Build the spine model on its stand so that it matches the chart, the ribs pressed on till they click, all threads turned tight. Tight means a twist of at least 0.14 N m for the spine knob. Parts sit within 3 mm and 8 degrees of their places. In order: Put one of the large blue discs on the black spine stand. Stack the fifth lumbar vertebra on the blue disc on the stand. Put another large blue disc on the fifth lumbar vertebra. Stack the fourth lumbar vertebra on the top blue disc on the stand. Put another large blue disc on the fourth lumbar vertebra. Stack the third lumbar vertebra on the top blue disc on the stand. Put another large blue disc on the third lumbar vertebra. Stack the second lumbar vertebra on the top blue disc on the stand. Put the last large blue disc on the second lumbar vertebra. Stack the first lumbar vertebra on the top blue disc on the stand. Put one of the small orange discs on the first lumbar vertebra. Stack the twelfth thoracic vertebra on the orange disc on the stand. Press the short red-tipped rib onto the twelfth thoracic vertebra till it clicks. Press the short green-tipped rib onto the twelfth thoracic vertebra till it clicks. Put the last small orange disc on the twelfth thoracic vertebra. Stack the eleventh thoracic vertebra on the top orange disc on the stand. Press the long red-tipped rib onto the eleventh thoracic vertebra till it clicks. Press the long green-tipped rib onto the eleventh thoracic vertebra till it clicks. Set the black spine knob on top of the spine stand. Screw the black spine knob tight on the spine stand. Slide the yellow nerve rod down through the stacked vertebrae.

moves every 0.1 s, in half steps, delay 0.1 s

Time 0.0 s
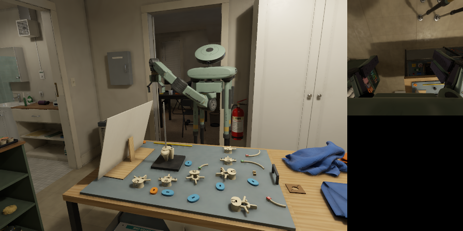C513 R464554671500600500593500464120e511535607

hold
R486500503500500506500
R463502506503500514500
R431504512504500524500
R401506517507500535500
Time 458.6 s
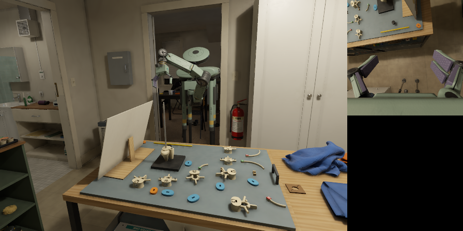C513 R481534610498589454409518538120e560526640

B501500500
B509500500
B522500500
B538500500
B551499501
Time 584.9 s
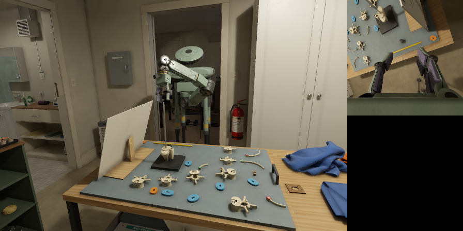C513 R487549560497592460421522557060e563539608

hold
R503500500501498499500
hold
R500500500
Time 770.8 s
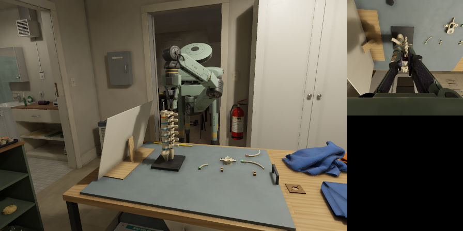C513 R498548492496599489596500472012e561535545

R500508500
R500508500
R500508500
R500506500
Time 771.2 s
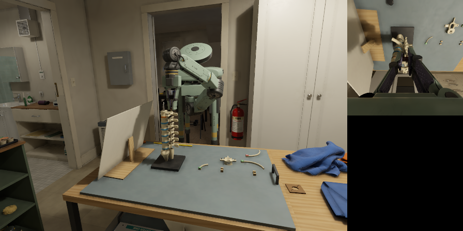C513 R498549492497599489596500472012e562536544

R500504500
hold
hold
hold
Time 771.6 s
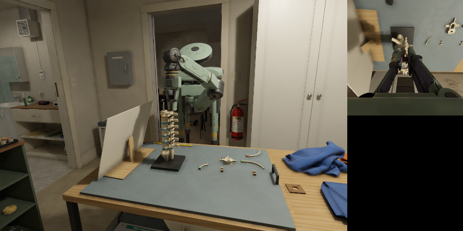C513 R498550492497599489596500472012e562536544

R500502500
R500508500
R501512499
R503512500
R503516500
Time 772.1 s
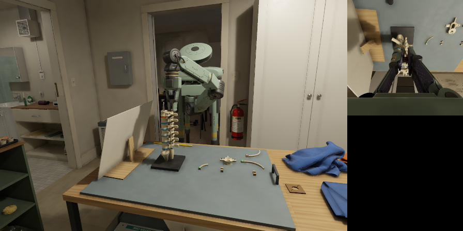C513 R498551492496599488596500472012e563537544

R503520500
R503524500
R503528500
R503532500
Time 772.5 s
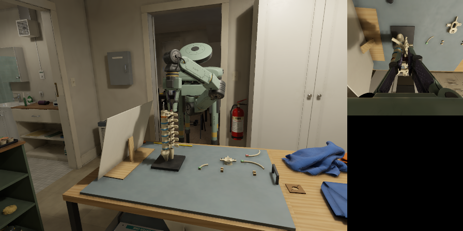C513 R498551492495599487596501472012e564537544

R501500499504500499500
hold
hold
R501500499497500500500
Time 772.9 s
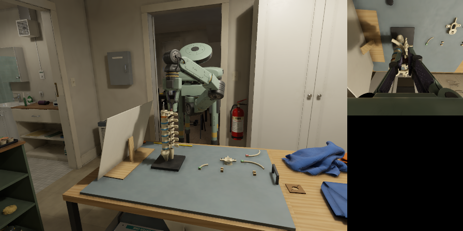C513 R498552492496599489596501472012e564537544

hold
hold
R500498500501500499500
R497498500501500499510
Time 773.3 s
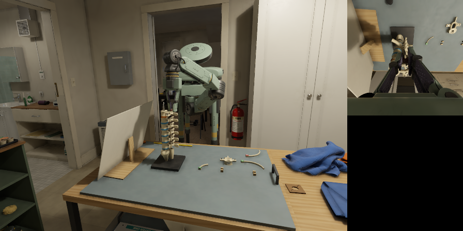C513 R498552492496599488596500472012e564537544

hold
hold
hold
hold
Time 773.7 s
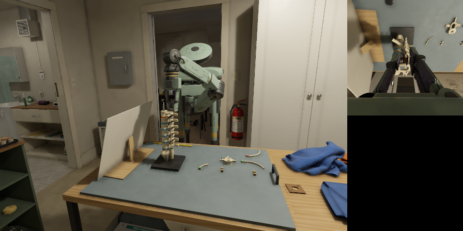C513 R498551492496599489596500472022e563537544

hold
hold
hold
R500502500
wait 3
R500480500499498501500
R503462500496492504500
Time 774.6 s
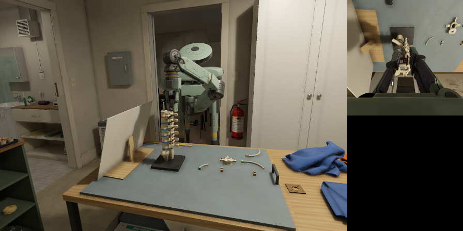C513 R498551492496599489596500472022e563536544

R511466500500474508500
R524486499506454514500
R530498496511442517500
R530500496513438518500
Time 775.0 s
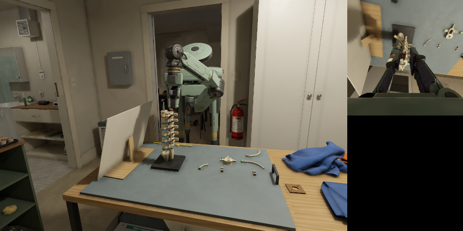C513 R500546492493599488599506489022e564535546

R528500497514438517500
R530502499515440516500
R530502499517440514500
R528502497518440516500
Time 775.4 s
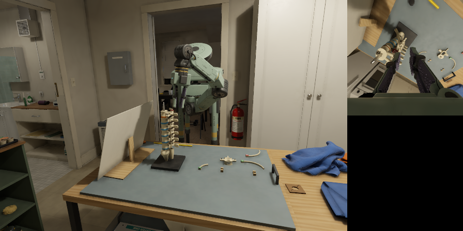C513 R507546491484598494591517538022e572536548

R528504497520440514500
R530506496520442511500
R530510496521442510500
R527516493524440507500
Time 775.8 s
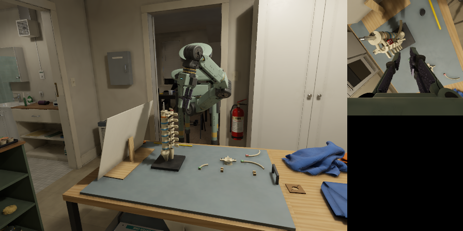C513 R513547491476597499564517575022e577537550

R527522490523440503500
R524528487524440502500
R524536485523442497500
R524544482525440494500
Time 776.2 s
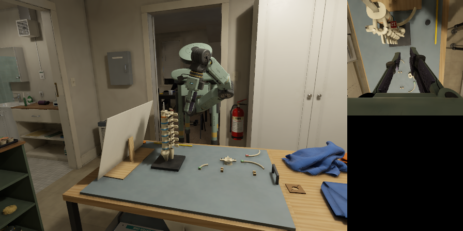C513 R518551489473596503532506595022e579538550

R523552480526440489500
R520558477524442487500
R518566473523442483500
R517574472521444479500
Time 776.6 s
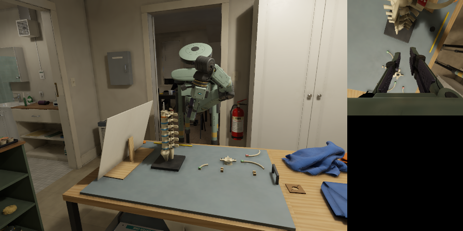C513 R522561485477597510489487599022e579540549

R514582469520444475500
R514586466517444472500
R514592463514446469500
R513600462513446465503
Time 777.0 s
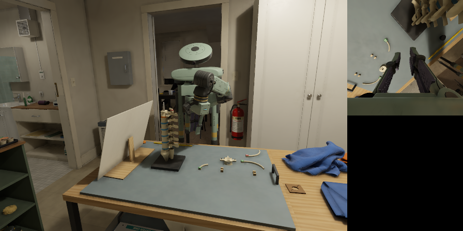C513 R526580478490598518444479580022e571546543

R510606459510448462500
R509602460507454462500
R506588466504462467500
R503564475502474476500
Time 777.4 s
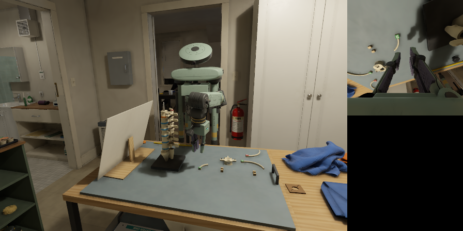C513 R528601470508596525416493553025e559554535

R501532487499486487500
R501510496
R501500499499500499500
hold
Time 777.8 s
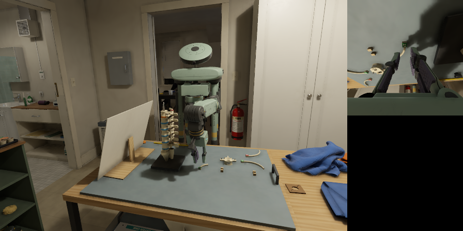C513 R529608467513596526411500545025e555557534

R497500500
hold
hold
hold
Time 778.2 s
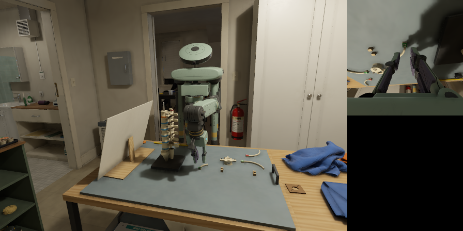C513 R528608467513596526411500545025e555557534

R500518497500494500500
R500534497499490501500
R500540497500490500500
R500532500500494500500
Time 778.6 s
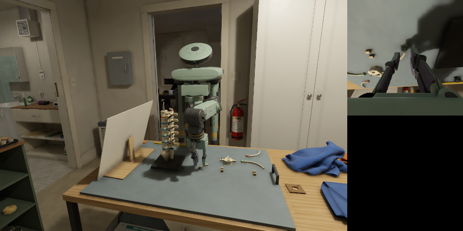C513 R529613467512596527409500540025e556559533

R497520500
R500508500500498500500
hold
hold
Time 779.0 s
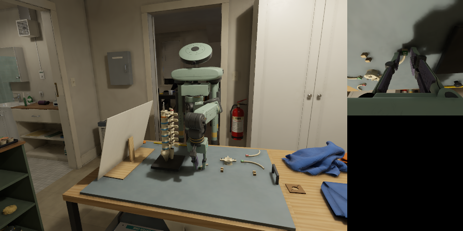C513 R528615467511596527408500539025e556560533

R500500500500500500474
hold
hold
hold
hold
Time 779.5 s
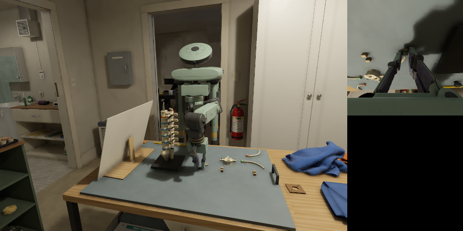C513 R528615467511596527408500539013e556560533

hold
hold
hold
R500476503499506504500
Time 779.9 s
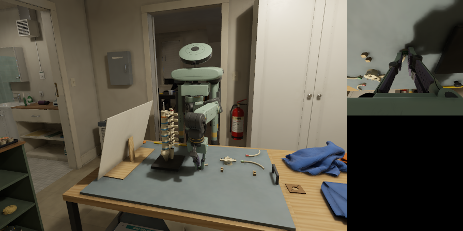C513 R528615467511596527408500539012e556560533

R504448507496512507500
R510412516493526513500
R513392524491542520500
R514384528487554524500e562432546
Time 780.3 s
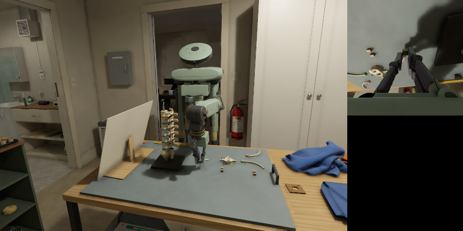C513 R529606468509597523412497547012e561555536

R514392531486556525500
R515396533484558524500
R515400533482558521500
R514404531482560518500
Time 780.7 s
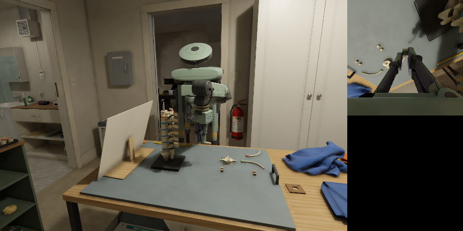C513 R532580475498600509443491582012e577540548

R511410528480560517500
R507416524480560514500
R503422523479560510500
R493432518479560504500
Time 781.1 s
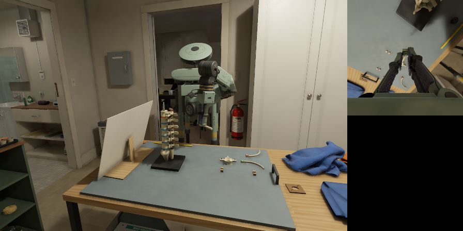C513 R535562481489599497483501598012e584535555

R489438514477560503500
R482446510479560501500
R477454506480560497500
R469462500480562494500
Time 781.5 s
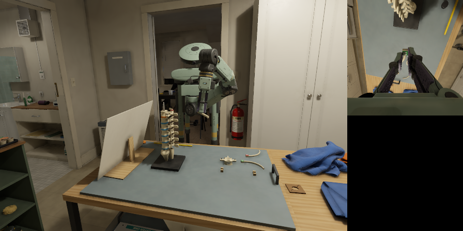C513 R532550484484598487525517595012e585534557

R462466498480562491500
R458474494480562489500
R453480490482560487500
R446488486483560486500
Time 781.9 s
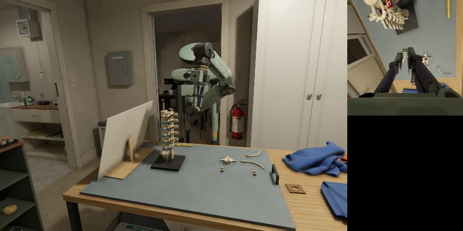C513 R525544483483597482560525576012e581533555

R441494483483562483500
R438498480485562482500
R436500479485560482500
R435502480486560480500
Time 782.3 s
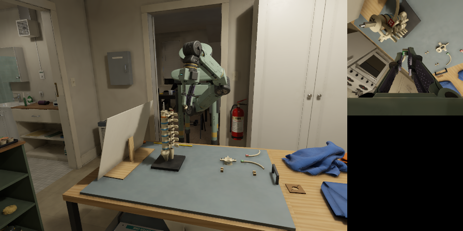C513 R512542479486596478591521535012e569532549

R435504480485560479500
R436504479487558479500
R439506479489558480500
R451508484492548483500
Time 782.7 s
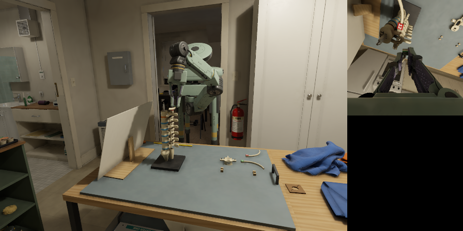C513 R500542476489596474599510497012e560532546

R465508487493534487500
R483504494494516494500
R494502497499506499500
R500500500
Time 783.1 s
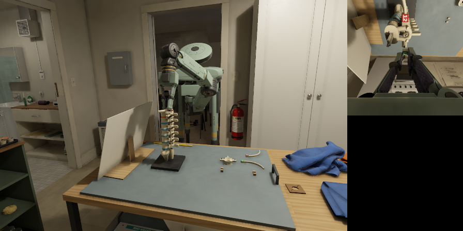C513 R492544473492596472596500472012e553532544

hold
hold
R499506501500502500500
R499512501500504500500
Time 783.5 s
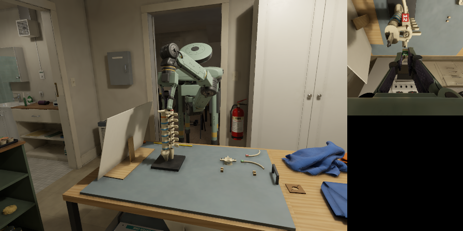C513 R492544473491596472596500471012e553532544

R497516500500506500500
R497512500
hold
R499502501
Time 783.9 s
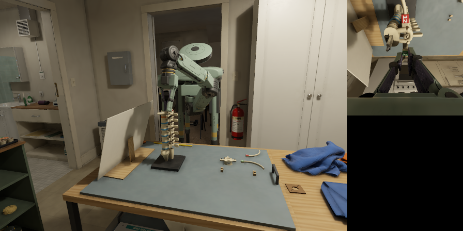C513 R492547473491596472595500468012e554533544

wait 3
R501502499
R501506499
R500508500
R500508500
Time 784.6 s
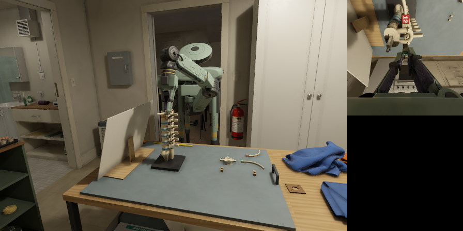C513 R492547473491596473595500468012e554534544

R500508500
R500508500
hold
R500500500
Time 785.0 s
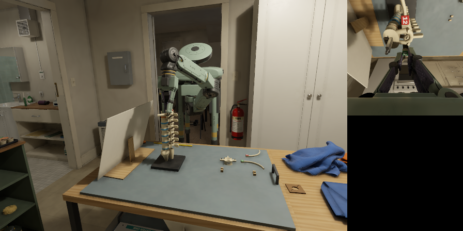C513 R492548473491596472595500468012e555534543

hold
hold
hold
hold
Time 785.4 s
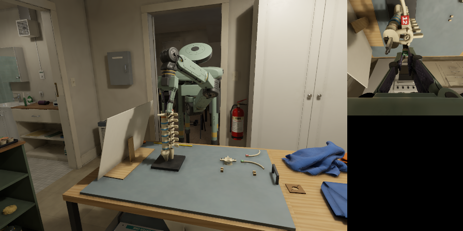C513 R492548473491596472595500468012e555534543

hold
R500482500500498500500
R500470500500494500500
R500474500499494499500
R500490500
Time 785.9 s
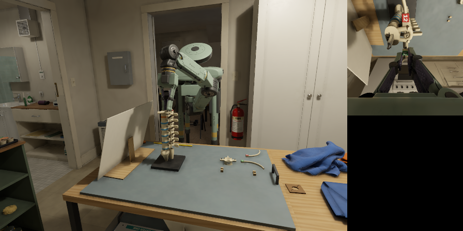C513 R492544473492596472596500471012e552532544

hold
hold
hold
R500506500
R500512500500502503500
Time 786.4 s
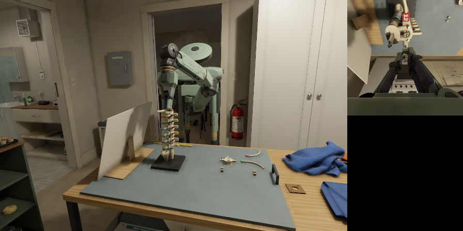C513 R492544473492596472596499471012e552532544

R500514500
R501512501501502501500
R501508501500502500500
hold
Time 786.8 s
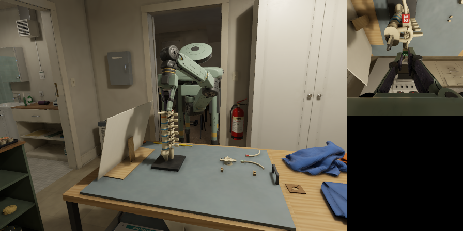C513 R492547473491596472595501470012e555534544

R500500500
hold
hold
R500502500
R500506500
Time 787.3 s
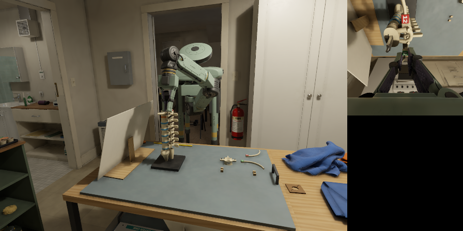C513 R492547473490595472595501470012e555534544

R500508500
R500508500
R500506500
R500506500
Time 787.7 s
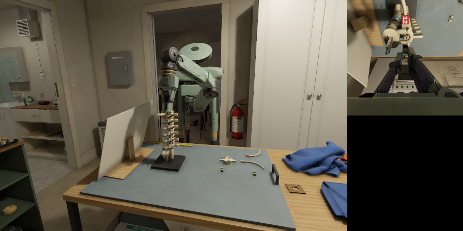C513 R492548473491595472595500470012e556534544

hold
R500504500
hold
hold
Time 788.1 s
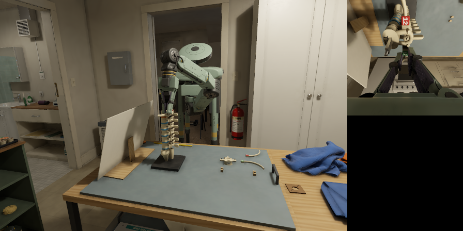C513 R492549473491595472595500470012e556535543

hold
R500504500
R500510500
R501512499
R500516497
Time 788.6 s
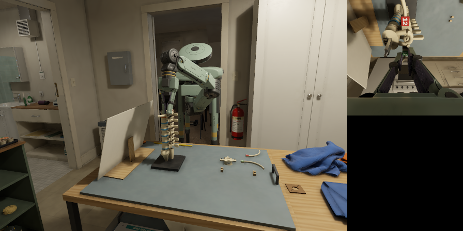C513 R492549473490595472595501470012e557535543

R500518497
R500522497
R500526497
R500530497
